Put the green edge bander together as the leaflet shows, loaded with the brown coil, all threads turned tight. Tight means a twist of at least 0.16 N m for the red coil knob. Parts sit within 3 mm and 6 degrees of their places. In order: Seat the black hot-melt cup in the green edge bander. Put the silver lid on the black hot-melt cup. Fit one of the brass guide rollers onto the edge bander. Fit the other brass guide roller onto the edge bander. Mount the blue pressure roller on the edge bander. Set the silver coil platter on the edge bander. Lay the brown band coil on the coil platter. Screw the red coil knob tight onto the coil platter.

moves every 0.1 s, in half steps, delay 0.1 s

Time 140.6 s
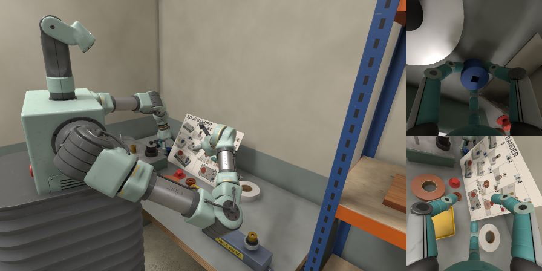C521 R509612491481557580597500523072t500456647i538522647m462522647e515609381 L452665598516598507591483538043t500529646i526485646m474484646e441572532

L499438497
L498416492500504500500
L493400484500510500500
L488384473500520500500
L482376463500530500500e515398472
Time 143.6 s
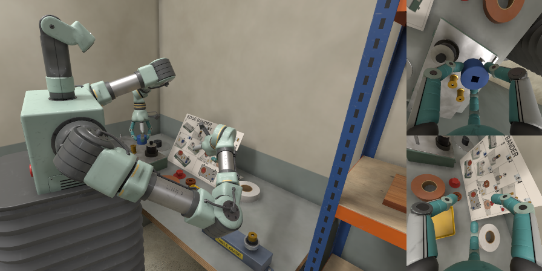C521 R509612491481557580597500523072t500456647i538522647m462522647e515609381 L425626542504599484525483405043t500529646i526485646m474485646e459536501

L479544459500534500500
L483544468500526500500
L487538477500518500500
L492528486500512500500
hold
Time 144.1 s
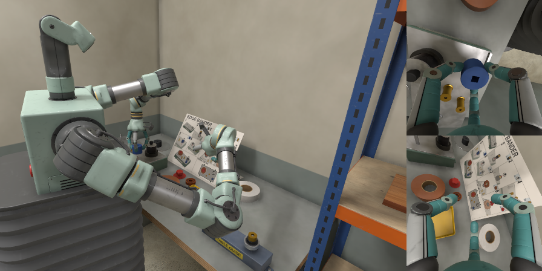C521 R509612491481557580597500523072t500456647i538522647m462522647e515609381 L422635535500599483505483402043t500529646i526485646m474485646e462544499

hold
hold
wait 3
L499496502
hold
hold
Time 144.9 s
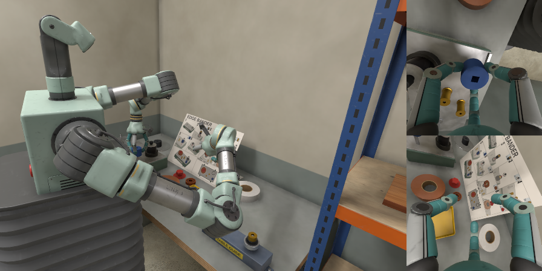C521 R509612491481557580597500523072t500456647i538522647m462522647e515609381 L422636534500599483503483401043t500529646i526485646m474485646e462544499

hold
hold
L498500499504500505500
L499502497507502508500
L499506497
L499508497
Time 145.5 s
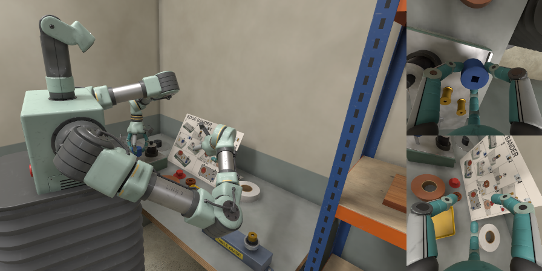C521 R509612491481557580597500523072t500456647i538522647m462522647e515609381 L422637535498599485503485401043t500529646i526485646m474485646e464546496

L496510498
L496512498
L498512499
L498512499
L498512499
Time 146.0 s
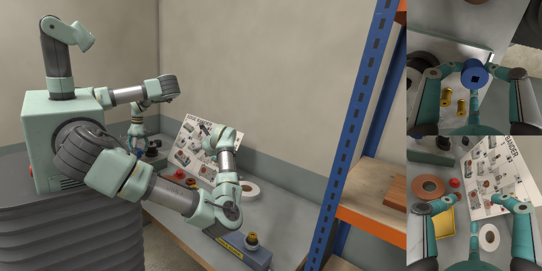C521 R509612491481557580597500523072t500456647i538522647m462522647e515609381 L422640534496599486503486401043t500529646i526485646m474485646e464548497

L498512499
L498512499
L498512499
L498512499
L498510499
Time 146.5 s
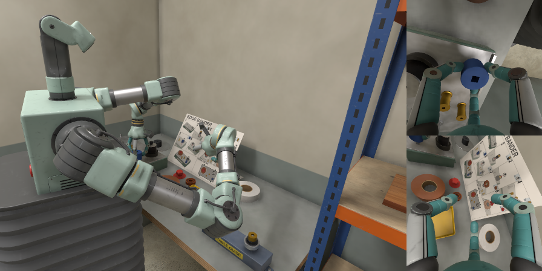C521 R509612491481557580597500523072t500456647i538522647m462522647e515609381 L422643535496599486503486401043t500529646i526485646m474485646e464550497

L498510499
L498510499
L498512499
L498512499t500479492i474517486m526518485
L498514499
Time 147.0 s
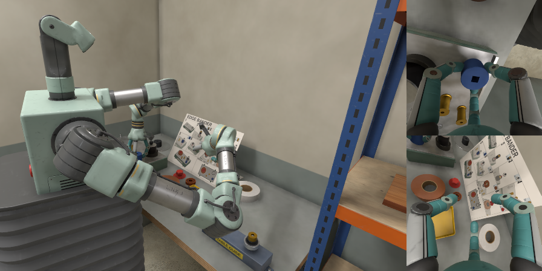C521 R509612491481557580597500523072t500456647i538522647m462522647e515609381 L422645535496599486502486401043t500529646i526485646m474485646e464552498

L498512499
hold
L498504499
hold
hold
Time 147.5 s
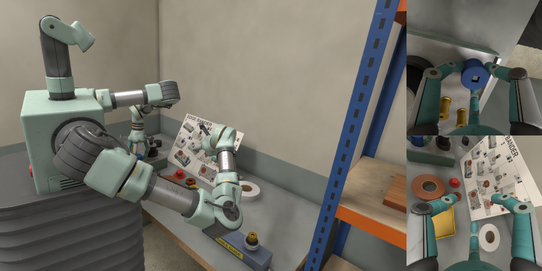C521 R509612491481557580597500523072t500456647i538522647m462522647e515609381 L422647535497599486503486401043t500530647i526485646m474485646e464554499

hold
Lt500483494i480513491m520514490
Lt500494499i493504498m507505498
Lt500501500i501500500m499500500
Lt500502500i502499500m498499500
Lt500503500i503499500m498499500
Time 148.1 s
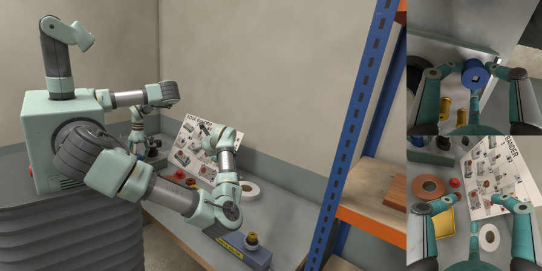C521 R509612491481557580597500523072t500456647i538522647m462522647e515609381 L422648535497599486503486401048t500532647i527484646m472484647e464554499

Lt500504500i503498500m497498500
Lt500510499i509495500m492495499
hold
Lt500506500m495497500
hold
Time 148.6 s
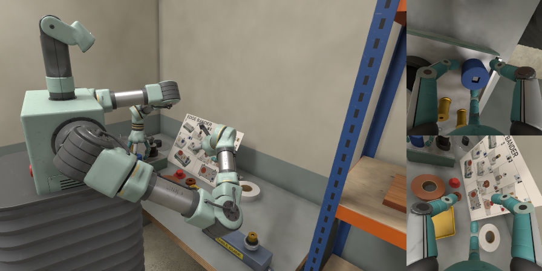C521 R509612491481557580597500523072t500456647i538522647m462522647e515609381 L422648535496599486503486401067t500542646i536480646m464479646e464554498

L496496498
L496486498
L499472497
L499452497
L499436502
L497418514502494496500
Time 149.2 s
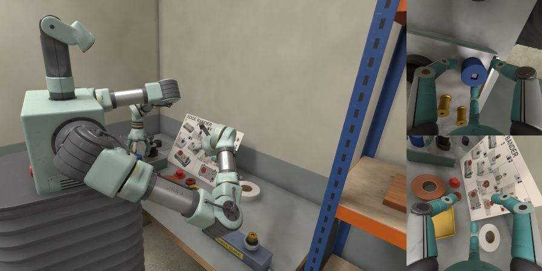C521 R509612491481557580597500523072t500456647i538522647m462522647e515609381 L422643534496599486503486401068t500542647i537479646m464479647e464549497

L496408532502488492500
L496412557503476486500e461418542
L496424582504468480500e446422566
L497442597506462476500e436434579
L496458603509460475500
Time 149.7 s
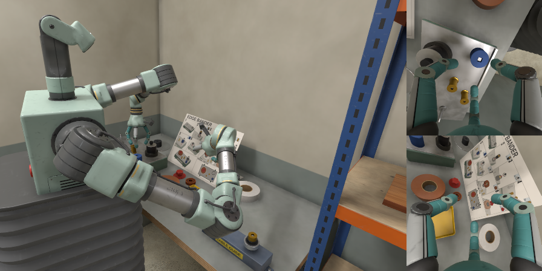C521 R510612491481557580597500523072t500456647i538522647m462522647e515609381 L422626544506599488515488402068t500542647i537479646m464479647e456534506

L496476603511460476500
L497488601513460477500
L497498601514460478500
L498502599516460479500
L498506599518460480500
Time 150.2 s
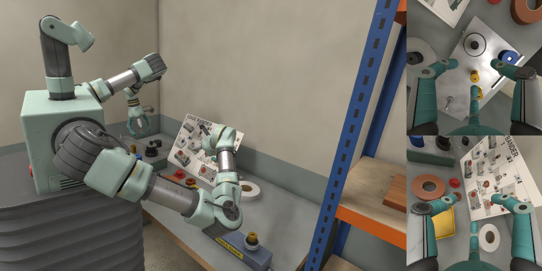C521 R509612491481557580597500523072t500456647i538522647m462522647e515609381 L422623566524597500540490409068t500542647i537479646m464479647e444530520

L498512599518460480500
L498522599520460481500
L500534600520460481500
L500544600521460482500
L501550598523460483500
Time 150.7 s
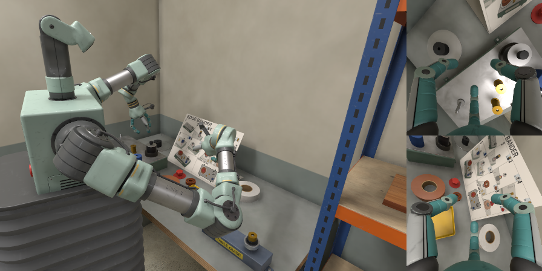C521 R509612491481557580597500523072t500456647i538522647m462522647e515609381 L422627588534592521563494423068t500542647i537479646m464479647e437535530

L499552598524460486500
L501552598525460488500
L501552598525460488500
L502552597526460489500
L500556591524462490500
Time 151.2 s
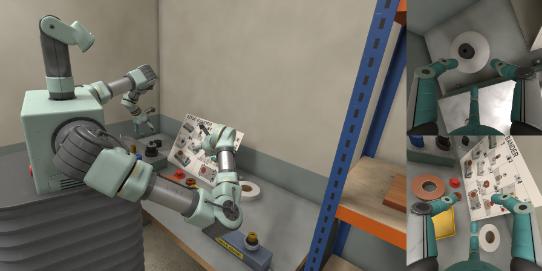C521 R509612491481557580597500523072t500456647i538522647m462522647e515609381 L423639610534583544582497443068t500542647i537479646m464479647e434549537

L503558582522466494500
L502560563518474496500
L502558542513482498500
L501550523510490499500
L499538511505494498500
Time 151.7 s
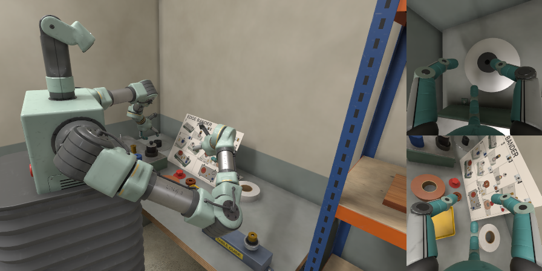C521 R509612491481557580597500523072t500456647i538522647m462522647e515609381 L423651625526575560592500461068t500542647i537479646m464479647e433566539

L499522502
hold
hold
hold
hold
hold
